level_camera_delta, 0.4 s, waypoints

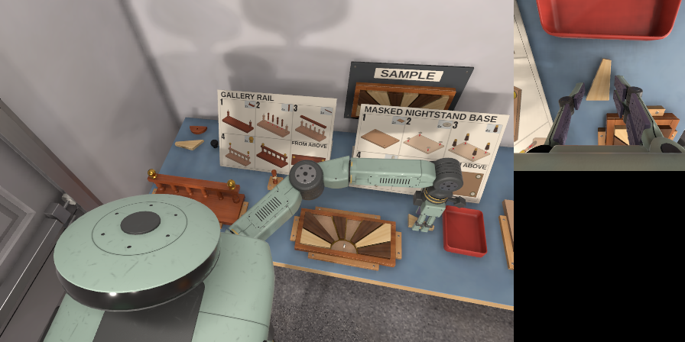R 409 1011 497, 0 100 0, -24 0 -97, 49. Base. Camera 1047, -9 81 58, 99 12 0

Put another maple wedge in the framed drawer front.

R500508500500500500460 B500500500
